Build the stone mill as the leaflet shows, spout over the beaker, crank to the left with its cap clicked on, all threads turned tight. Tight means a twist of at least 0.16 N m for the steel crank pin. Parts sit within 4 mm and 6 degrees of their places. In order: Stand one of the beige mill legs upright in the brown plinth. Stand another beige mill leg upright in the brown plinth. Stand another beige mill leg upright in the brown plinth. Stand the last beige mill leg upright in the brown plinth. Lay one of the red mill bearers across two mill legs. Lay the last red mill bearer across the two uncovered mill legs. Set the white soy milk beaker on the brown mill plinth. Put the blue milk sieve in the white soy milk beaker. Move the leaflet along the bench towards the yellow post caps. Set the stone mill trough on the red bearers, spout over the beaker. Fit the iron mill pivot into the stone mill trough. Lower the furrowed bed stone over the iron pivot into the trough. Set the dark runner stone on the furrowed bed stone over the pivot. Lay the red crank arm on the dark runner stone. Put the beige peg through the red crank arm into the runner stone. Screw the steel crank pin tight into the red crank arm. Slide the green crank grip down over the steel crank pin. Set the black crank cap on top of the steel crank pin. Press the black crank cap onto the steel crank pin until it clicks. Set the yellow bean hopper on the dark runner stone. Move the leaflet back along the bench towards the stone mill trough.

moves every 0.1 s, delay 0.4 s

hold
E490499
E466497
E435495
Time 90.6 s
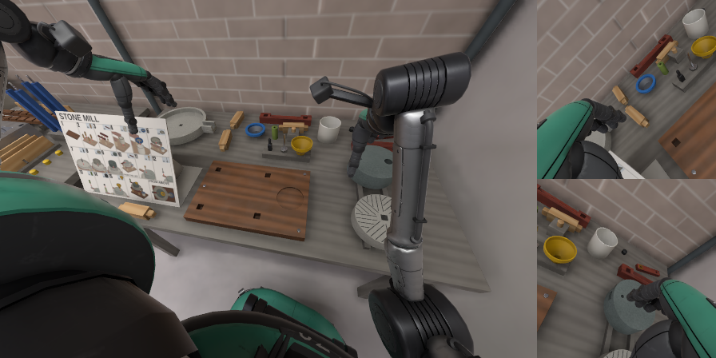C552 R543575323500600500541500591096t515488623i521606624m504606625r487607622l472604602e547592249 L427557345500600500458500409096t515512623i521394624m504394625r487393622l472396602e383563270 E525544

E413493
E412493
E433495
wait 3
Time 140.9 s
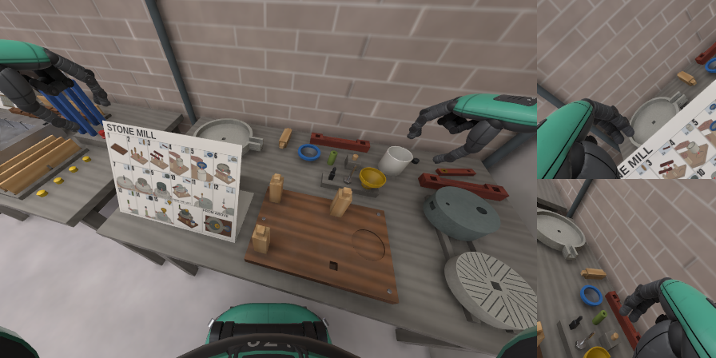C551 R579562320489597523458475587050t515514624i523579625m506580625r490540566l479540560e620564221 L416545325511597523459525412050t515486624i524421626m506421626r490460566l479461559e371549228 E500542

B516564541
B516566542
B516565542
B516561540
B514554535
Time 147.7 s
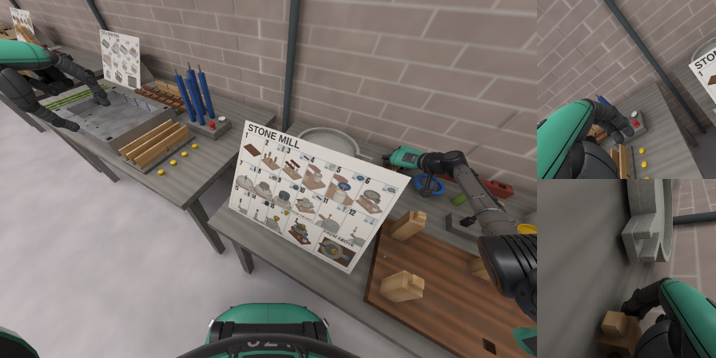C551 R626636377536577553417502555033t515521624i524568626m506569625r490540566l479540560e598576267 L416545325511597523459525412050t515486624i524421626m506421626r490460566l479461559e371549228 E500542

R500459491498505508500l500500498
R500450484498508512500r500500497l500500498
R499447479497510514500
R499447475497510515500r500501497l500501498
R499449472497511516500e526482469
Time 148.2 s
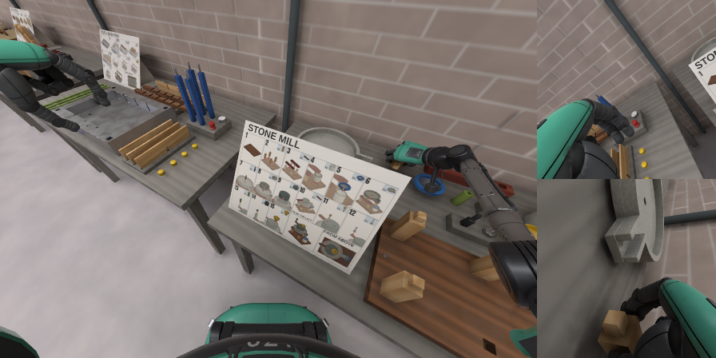C551 R626628376535578551418500557030t515523624i524567625m506568625r490540561l479540556e601575264 L416545325511597523459525412050t515486624i524421626m506421626r490460566l479461559e371549228 E500542

R500451468496511516500
R499453465496511516500r500501498l500501498
R499456461497511516500
R497460458497511516500
R497463456496510516500r500502499
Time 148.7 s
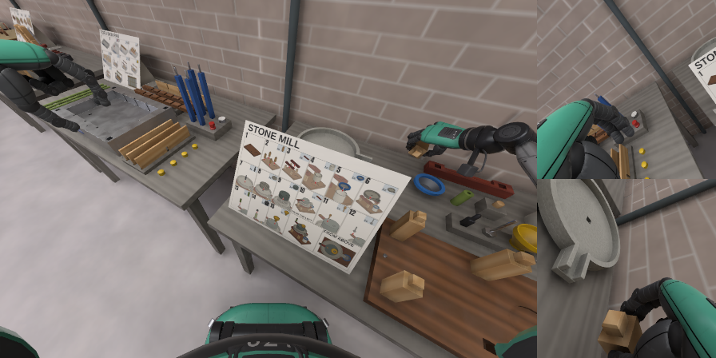C551 R625603364523588541431485571030t515523624i524567625m506568625r490541558l478541553e613570250 L416545325511597523459525412050t515486624i524421626m506421626r490460566l479461559e371549228 E500542

R497467453496510517500
R498471450496511517500
R499475447496511516500
R500479445496511515500
R500483444496511516500
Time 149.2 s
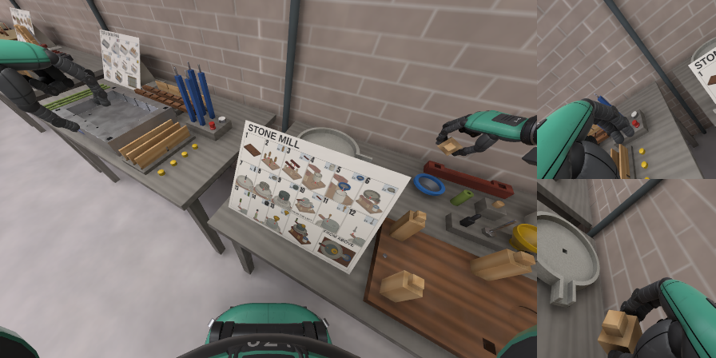C551 R623583344506594533452474584030t515523624i524567625m506568625r490543556l478542551e622560230 L416545325511597523459526412050t515486624i524421626m506421626r490460566l479461559e371549229 E500542

R499488443496511516500
R499492442496511516500
R499496442495511516500
R499500441495510517500e472518469
R498505441496510517500e468517469
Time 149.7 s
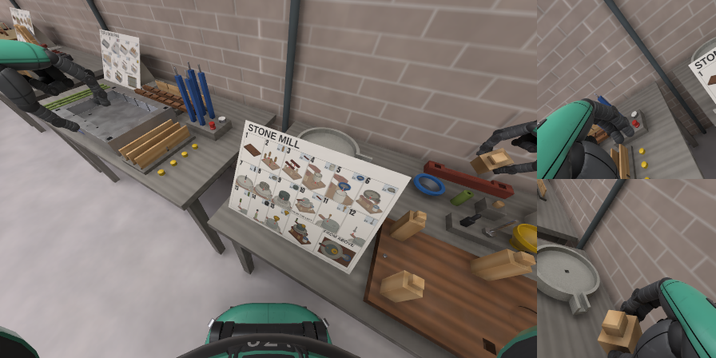C551 R621572317486595529477469592030t515523624i524567625m506568625r490543556l478542551e615573214 L416545325511597523459525412050t515486624i524421626m506421626r490460566l479461559e371549228 E500542

R498509441496510516500e464516469
R498513442496511516500e461515471
R499518444496511516500
R499523445496511516500
R498527447496510516500
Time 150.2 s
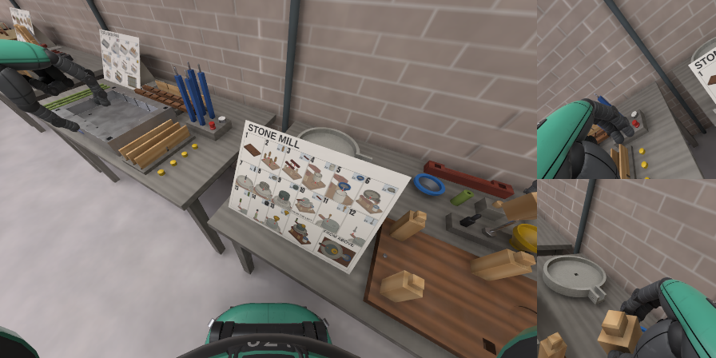C551 R619571288466590528504472596030t515523624i524567625m506568625r490543556l478542551e600584199 L416545325511597523459525412050t515486624i524421626m506421626r490460566l479461559e371549228 E500542

R498532449496510517500
R498537452496510517500
R499541457497510516500
R499543464497510514500t505542482i496479492
R499540471497509513500
